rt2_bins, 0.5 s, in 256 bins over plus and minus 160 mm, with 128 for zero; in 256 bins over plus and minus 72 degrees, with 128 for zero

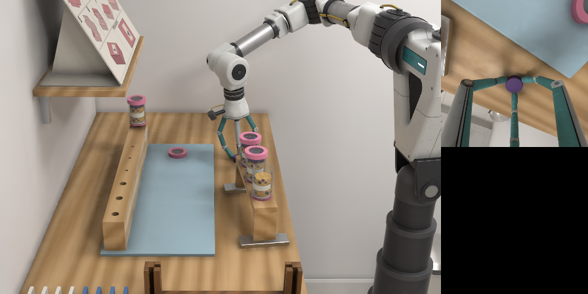R 364 -437 17, -11 -5 -99, -11 -99 6, 38, tips 0 -26 199, 21 12 199, -22 13 199. Base. Camera 685 1235 868, -14 -89 -43, -99 15 1

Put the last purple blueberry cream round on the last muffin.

0 128 141 191 128 128 128 205 128 128 128 128 128 128 128 128 128 128 128 128
